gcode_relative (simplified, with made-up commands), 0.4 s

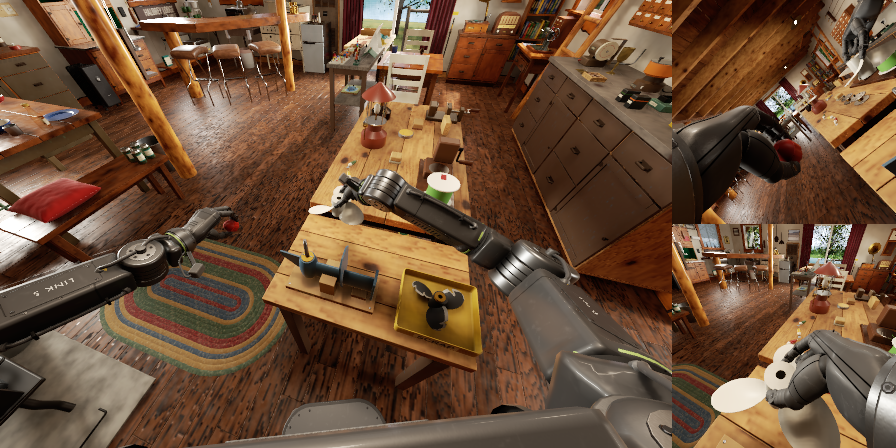R 622 -60 285, 19 58 -79, 95 -31 1, 23, tips 12 14 104, 14 62 105, 5 38 53, -9 36 47, -18 35 42. L 557 233 272, 54 -29 -79, -70 37 -61, 25, tips 13 -20 104, 19 -57 105, 5 -57 105, -8 -36 47, -18 -35 43. Base. Camera 142 -14 715, 67 -5 -74, -8 -100 0

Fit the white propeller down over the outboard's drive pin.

T1 G91 G1 X-54.7 Y63.1 Z4.7 A0.0 B0.4 C0.3 S7.9
T1 M100 (thumb) 1.2 -0.4 -0.1
T2 G91 G1 X0.0 Y0.0 Z0.0 A0.0 B0.0 C0.0 S9.9
